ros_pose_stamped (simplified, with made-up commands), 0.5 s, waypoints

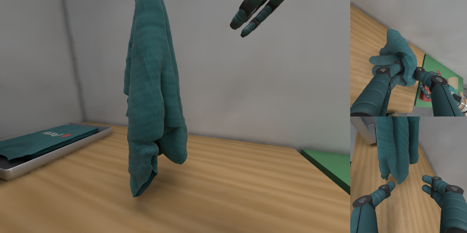R 448 -130 404, 53 52 -67, 81 -54 23, 56, tips 0 -37 145, 12 36 147, -12 36 147. L 513 51 530, 47 -48 -74, -7 -85 51, 0, tips 0 9 145, 12 -3 147, -12 -3 147. Base. Head -2 14. Camera 202 -3 295, 97 -3 -24, -3 -100 0
right_pose: {position: {x: 0.4475, y: -0.1305, z: 0.4044}, orientation: {x: -0.781, y: -0.472, z: -0.398, w: 0.094}}
right_gripper: {position: 0.0563}
right_thumb: {thumb_x: 0.0000, thumb_y: -0.0371, thumb_z: 0.1453}
right_index: {index_x: 0.0115, index_y: 0.0361, index_z: 0.1468}
right_middle: {middle_x: -0.0115, middle_y: 0.0365, middle_z: 0.1466}
left_pose: {position: {x: 0.5127, y: 0.0509, z: 0.5297}, orientation: {x: 0.932, y: 0.033, z: 0.244, w: 0.267}}
left_gripper: {position: 0.0000}
left_thumb: {thumb_x: 0.0000, thumb_y: 0.0085, thumb_z: 0.1452}
left_index: {index_x: 0.0115, index_y: -0.0028, index_z: 0.1471}
left_middle: {middle_x: -0.0115, middle_y: -0.0034, middle_z: 0.1470}
base: {forward: 0.0000, left: 0.0000, turn_left: 0.000}
head: {pan: -0.035, tilt: 0.244}

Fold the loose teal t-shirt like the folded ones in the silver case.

right_pose: {position: {x: 0.4525, y: -0.1566, z: 0.3708}, orientation: {x: -0.774, y: -0.454, z: -0.429, w: 0.102}}
right_thumb: {thumb_x: 0.0000, thumb_y: -0.0371, thumb_z: 0.1457}
right_index: {index_x: 0.0115, index_y: 0.0368, index_z: 0.1465}
right_middle: {middle_x: -0.0115, middle_y: 0.0369, middle_z: 0.1463}
left_pose: {position: {x: 0.5193, y: 0.0461, z: 0.5664}, orientation: {x: 0.907, y: -0.131, z: 0.310, w: 0.254}}
left_thumb: {thumb_x: 0.0000, thumb_y: -0.0220, thumb_z: 0.1255}
left_index: {index_x: 0.0115, index_y: 0.0226, index_z: 0.1319}
left_middle: {middle_x: -0.0115, middle_y: 0.0221, middle_z: 0.1315}
base: {forward: 0.0001, left: 0.0001, turn_left: 0.000}
head: {pan: -0.035, tilt: 0.241}
